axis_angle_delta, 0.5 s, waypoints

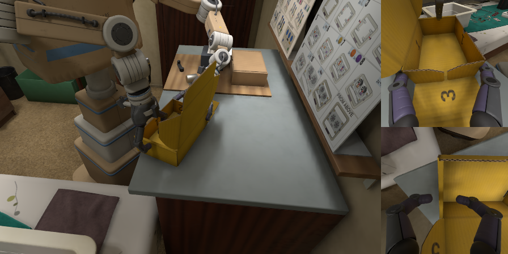R 481 -126 65, 12 7 -99, -18 98 5, 43, tips 0 -30 130, 0 29 131. L 444 78 41, 7 -88 -47, -100 -9 1, 126, tips 0 79 144, 0 -77 144. Base. Camera 844 -422 535, -46 58 -67, 78 62 1

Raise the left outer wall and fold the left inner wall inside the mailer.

right position: -0.2 1.1 -6.9; rotation: 0.35 -0.33 0.88 0.6; gripper: 4.4; thumb: 0.0 0.0 0.0; index: 0.0 0.0 0.0
left position: 0.0 0.0 -0.1; rotation: 0.26 -0.97 0.00 0.5; gripper: 12.4; thumb: 0.0 -3.6 0.8; index: 0.0 4.9 0.8
base: 0.0 0.0 0.0
